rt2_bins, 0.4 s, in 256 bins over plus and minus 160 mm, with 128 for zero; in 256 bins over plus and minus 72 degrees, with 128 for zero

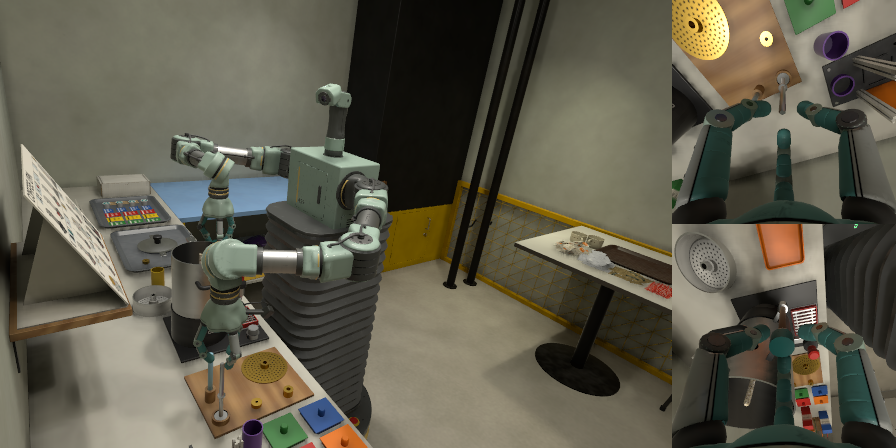R 389 -78 1021, 0 0 -100, -67 75 0, 37, tips 0 -27 146, 23 14 147, -23 13 146. L 570 349 953, 0 0 -100, -1 100 0, 36, tips 0 26 146, 22 -13 146, -23 -13 147. Base. Camera 909 1035 1573, -63 -69 -35, -77 63 12

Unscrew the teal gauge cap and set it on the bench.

0 128 128 128 128 128 128 202 128 131 128 124 126 128 136 128 128 128 127 116 128 128 128 209 128 124 128 125 129 128 132 130 128 128 128 128
